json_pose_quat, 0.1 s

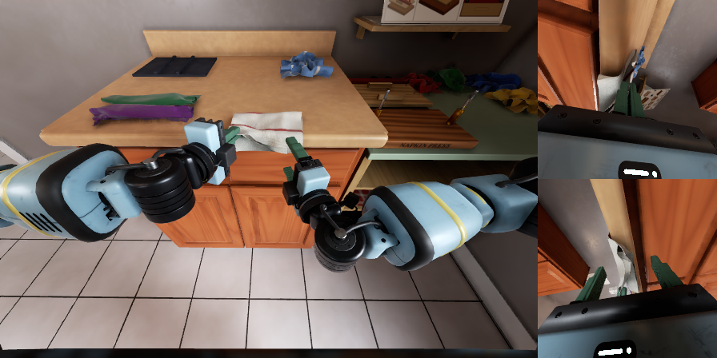R 544 -48 880, 96 27 -1, 0 -1 -100, 78. L 582 79 920, 93 -32 -20, 20 -1 98, 2. Base. Head 0 49. Camera 237 0 1156, 66 0 -75, 0 -100 0
{"right": {"position": [0.544, -0.048, 0.880], "rotation": [0.562, -0.567, 0.426, -0.426], "gripper": 0.078}, "left": {"position": [0.582, 0.079, 0.920], "rotation": [0.525, 0.617, 0.466, 0.355], "gripper": 0.002}, "base": [0.000, 0.000, 0.000], "head": [0.001, 0.849]}

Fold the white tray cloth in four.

{"right": {"position": [0.545, -0.047, 0.880]}, "left": {"rotation": [0.526, 0.617, 0.466, 0.355], "gripper": 0.001}, "head": [0.003, 0.848]}
